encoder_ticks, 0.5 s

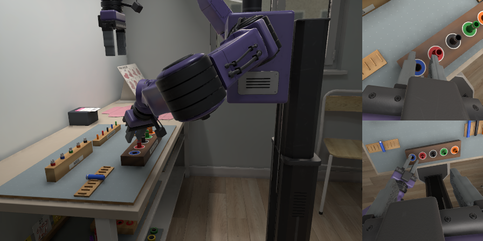R joints 147 -10 42 70 14 -95 73, 487 51 1177, 0 0 -100, 0 -100 0, 94. L joints 61 66 94 134 -120 -55 47, 432 105 901, 44 -45 -78, -72 -70 0, 26. Torso joints 777. Base. Camera 158 915 1183, 13 -96 -26, -99 -13 -3
3726,1931,2527,2841,2208,964,2874,94,2737,2795,3117,3568,681,1424,2583,26,777,0,0,2048

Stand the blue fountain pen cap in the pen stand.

3726,1931,2527,2841,2208,964,2874,94,2842,2710,3125,3439,997,1115,2694,26,777,0,0,2048
